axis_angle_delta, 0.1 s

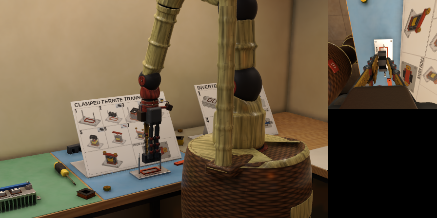R 424 -39 889, 0 0 -100, 94 -34 0, 27. Base. Camera -587 1155 1420, 60 -76 -23, -78 -62 0

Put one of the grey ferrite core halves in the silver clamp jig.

position: 0.0 0.0 -2.3; rotation: 0.17 -0.97 -0.18 0.3; gripper: 2.1
base: 0.0 0.0 0.0
